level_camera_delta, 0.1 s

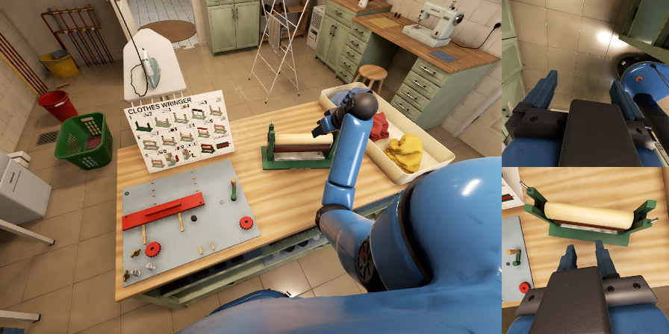R 257 532 572, -16 86 49, 94 -1 34, 36. L -729 782 -36, 0 100 0, 94 0 35, 94. Base. Head -21 52. Camera 1624, 0 79 61, 100 0 0

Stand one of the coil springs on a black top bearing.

R453493472506485503500 L500500500 B500500500 E499500
